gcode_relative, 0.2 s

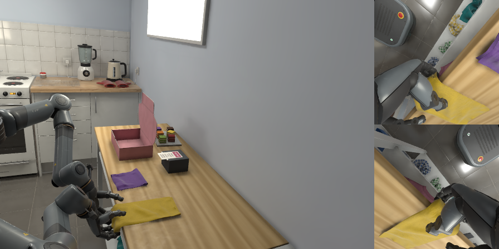R 507 -29 796, 93 24 -28, -29 0 -96, 64, tips 16 7 123, 27 86 124, 6 87 124, -16 87 121. L 513 62 799, 91 -30 -28, 30 -1 96, 64, tips 17 -7 123, 27 -87 125, 6 -87 124, -16 -87 121. Base. Camera 368 -857 1478, 39 86 -32, 92 -39 9

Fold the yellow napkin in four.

T1 G91 G1 X-3.1 Y0.2 Z2.3
T1 M100 (middle) 0.0 -1.2 0.0
T2 G91 G1 X-3.3 Y0.1 Z2.7 A0.0 B0.0 C0.0 S63.4
